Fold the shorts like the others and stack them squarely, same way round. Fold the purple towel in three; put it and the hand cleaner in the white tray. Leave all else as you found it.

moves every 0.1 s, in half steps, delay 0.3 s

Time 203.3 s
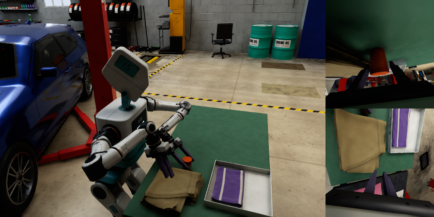C525 R502705493537591480579458456021e428657452 L535743564566560454557500582073e532689656

hold
hold
hold
L501500502500498500494
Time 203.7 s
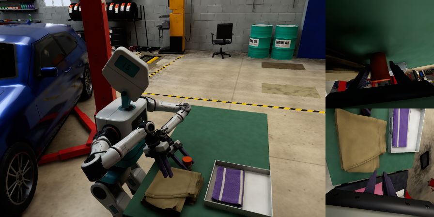C525 R501705493537591479579458455021e427657452 L535747565566560454557500582073e532691656

hold
L500500500500500500494
hold
hold
L500500500500500500494
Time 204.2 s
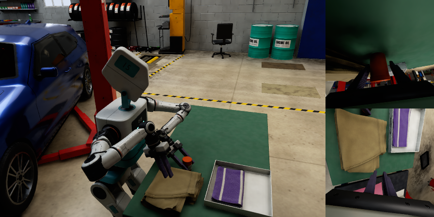C525 R501705493537591479579458455021e427657452 L535747565566560455556500583073e532691656

hold
L500500500500500500494
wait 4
L500500500500500500494
hold
L500500500500500500494
